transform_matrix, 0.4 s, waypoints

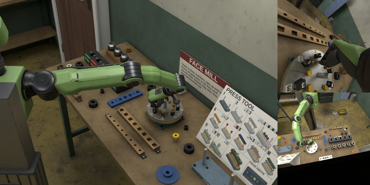R 333 -610 885, 33 -4 -94, 8 100 -1, 0, tips 14 40 124, 17 50 125, 6 44 69, -10 41 61. Base. Camera -1043 -579 2063, 78 3 -62, 4 -100 -1
matrix: -0.940 0.076 0.332 0.333 0.066 0.997 -0.039 -0.610 -0.334 -0.015 -0.943 0.885; gripper: 0.000; thumb: 0.014 0.040 0.124; index: 0.017 0.050 0.125; middle: 0.006 0.044 0.069; ring: -0.010 0.041 0.061
base: 0.000 0.000 0.000

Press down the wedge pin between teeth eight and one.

matrix: -0.945 0.052 0.322 0.335 0.053 0.999 -0.005 -0.612 -0.322 0.012 -0.947 0.893; thumb: 0.016 0.046 0.122; index: 0.018 0.046 0.124
